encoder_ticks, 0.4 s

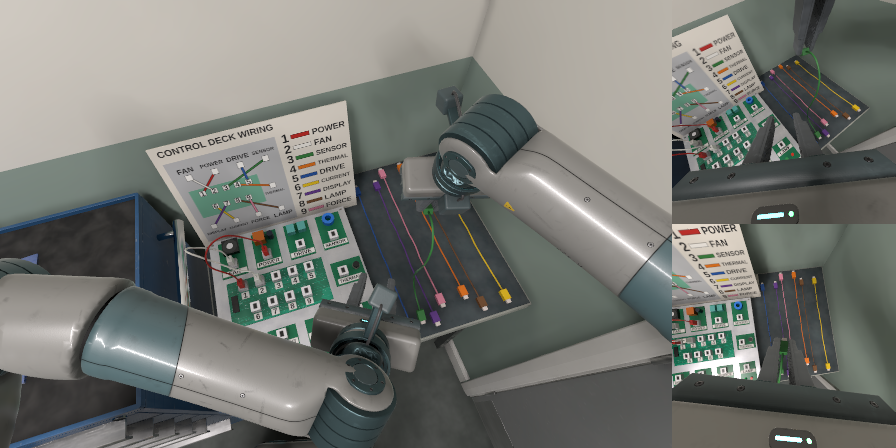R joints 137 51 -122 97 -75 79 42, 651 -372 298, 33 -1 -94, -4 -100 0, 15. L joints 122 -14 -95 100 -107 80 103, 525 -272 258, 69 -20 -70, -28 -96 0, 35. Torso joints 590. Base. Camera 335 -225 805, 49 2 -87, -4 -100 -5
3607,2626,662,3151,1198,2946,2527,15,3435,1888,972,3180,825,2959,3222,35,590,0,0,2048

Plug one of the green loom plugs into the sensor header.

3660,2586,664,3053,1276,3087,2602,0,3435,1887,972,3180,825,2959,3222,35,590,0,0,2048
